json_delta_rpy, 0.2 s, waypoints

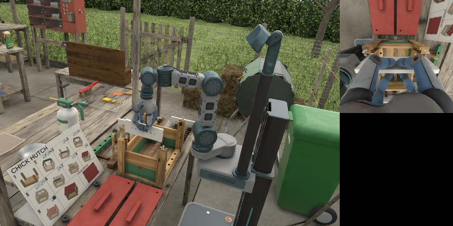R 435 258 318, 3 1 -100, 72 -69 1, 15, tips 0 -16 156, 17 0 156, 0 18 156, -18 0 156. Base. Camera 4 1245 950, 26 -85 -45, -94 -33 8

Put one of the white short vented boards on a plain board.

{"arm": {"position": {"x": 1.2, "y": 11.8, "z": -21.9}, "rotation": {"roll": -0.7, "pitch": 1.8, "yaw": 0.1}, "grip": 0.00, "thumb": {"thumb_x": 0.0, "thumb_y": 23.0, "thumb_z": -13.7}, "index": {"index_x": -32.7, "index_y": 0.0, "index_z": -24.0}, "middle": {"middle_x": -2.0, "middle_y": -35.0, "middle_z": -26.0}, "ring": {"ring_x": 36.0, "ring_y": 0.0, "ring_z": -25.2}}}
